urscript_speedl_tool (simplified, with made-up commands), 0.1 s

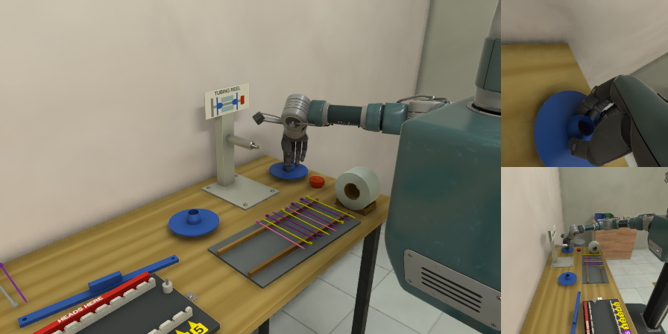R 115 477 1105, 0 100 -1, 10 1 99, 31, tips 15 23 125, 21 69 126, 4 69 126, -12 64 122, -28 67 110. Base. Camera 511, 0 40 92, 100 0 0

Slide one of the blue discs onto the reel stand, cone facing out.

speedl(in_tool([0.000, 0.000, 0.000, 0.00, 0.00, 0.00]), a=5)
rq_move(218)
set_thumb([0.000, 0.000, 0.000])
set_index([0.001, -0.014, -0.009])
set_middle([0.000, -0.009, -0.011])
set_ring([0.000, 0.000, 0.000])
set_little([0.000, 0.000, 0.000])
set_base([0.000, 0.000, 0.00])
